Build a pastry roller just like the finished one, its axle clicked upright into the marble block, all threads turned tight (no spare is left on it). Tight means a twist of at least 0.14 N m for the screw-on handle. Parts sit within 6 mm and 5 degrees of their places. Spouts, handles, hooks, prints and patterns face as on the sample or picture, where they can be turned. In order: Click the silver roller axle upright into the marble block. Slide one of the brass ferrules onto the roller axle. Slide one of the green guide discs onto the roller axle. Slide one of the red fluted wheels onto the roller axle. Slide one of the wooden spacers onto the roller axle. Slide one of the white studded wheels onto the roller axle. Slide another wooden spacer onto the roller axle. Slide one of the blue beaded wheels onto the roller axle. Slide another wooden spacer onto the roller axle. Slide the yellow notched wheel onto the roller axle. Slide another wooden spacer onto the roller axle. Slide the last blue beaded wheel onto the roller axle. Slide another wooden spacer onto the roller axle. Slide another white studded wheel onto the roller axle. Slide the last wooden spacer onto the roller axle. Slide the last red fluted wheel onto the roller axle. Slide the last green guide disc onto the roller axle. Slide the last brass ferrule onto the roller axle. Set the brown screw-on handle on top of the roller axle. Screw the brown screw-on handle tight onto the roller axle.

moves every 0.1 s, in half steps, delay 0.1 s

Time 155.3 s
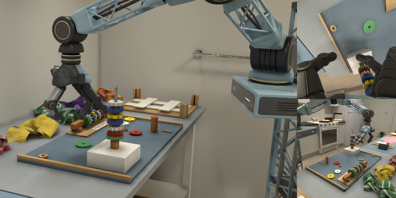C512 R440577519501600501573499568055t500460663i530623659m500538665r470621660e543468485

R458540504498538500500r500503497
R458540502500536500500
R458540502500536502500
R458542502500536502500r500503497e469554506
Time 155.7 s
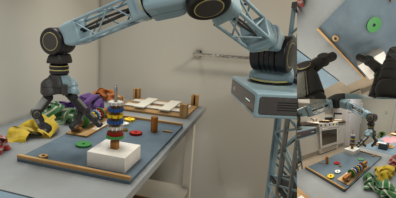C512 R431586520501600500589499545055t500460663i530623659m500538665r470620661e534479487

R458540504498536502500e467554509
R458542502498534502500r500503497
R466542503500528502500r500503497
R476546501500522500500r500503497
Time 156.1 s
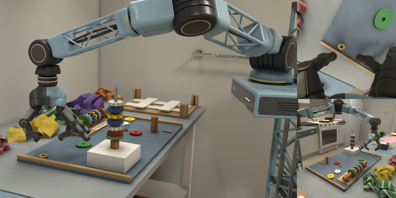C512 R421595520500600500598500520055t500460663i530623659m500538665r470618663e527490489

R486542500498512502500r500503497
R494534501498504502500
R500516500r500505496
Rr500506495
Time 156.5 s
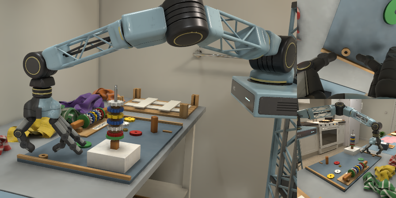C512 R418604520500600500600500509055t500460663i530623659m500538665r470616665e523497491

R500500502500500500500r500505496
Rr500505496
R500500502500502500500t500502497i500502498m500498497r500506495
R500504500500516500500t500505495m500495495
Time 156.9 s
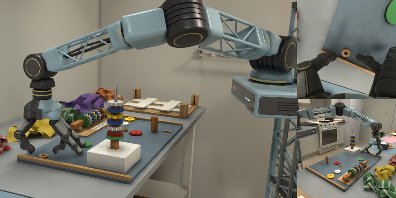C512 R418605520500600500600500509055t500460663i530623659m500538665r470620661e523497491

R500508500500528500500e501518494
R498512500500520500500t500503497m500496498
R498512500m500497499
R500508500t500501499m500495499
